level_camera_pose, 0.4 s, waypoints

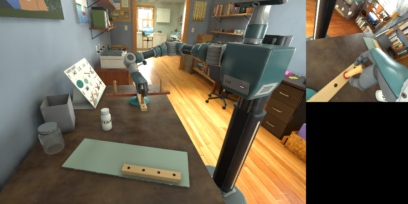R -54 393 879, 5 100 -3, 62 -5 -78, 38, tips 16 19 125, 21 72 125, 4 73 125, -10 43 56, -22 42 51. Base. Camera 1318, 1 46 89, 100 -3 0
R487598470505600497562495422038t500500500i500500500m500500500r500500500l500500500 B500500500

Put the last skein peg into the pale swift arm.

R487588470505600497562495422039i500502500m500501500r500499500l501500500
